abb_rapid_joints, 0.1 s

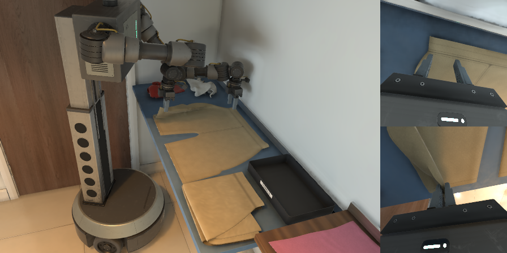R joints 83 -17 -115 107 -70 -8 9, 279 51 85, -7 -4 -100, 42 -91 1, 8. L joints 36 -2 -4 68 3 -104 27, 623 222 54, 0 0 -100, 43 -90 0, 52. Torso joints 800. Base. Camera 520 -1335 924, -7 83 -56, 99 11 5
T_ROB_R: MoveAbsJ [83.4,-17.4,-114.5,107.2,-69.7,-7.7,8.9], vmax, fine, tool0;
T_ROB_R: g_MoveTo 8.3;
T_ROB_L: MoveAbsJ [35.7,-2.2,-4.3,68.4,2.9,-104.2,27.2], vmax, fine, tool0;
T_ROB_L: g_MoveTo 51.8;
Set_torso [800.2];
Set_base [0.0,0.0,0.0];

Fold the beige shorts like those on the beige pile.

T_ROB_R: g_MoveTo 5.7;
T_ROB_L: MoveAbsJ [35.6,-2.0,-3.8,66.3,2.8,-102.0,26.8], vmax, fine, tool0;
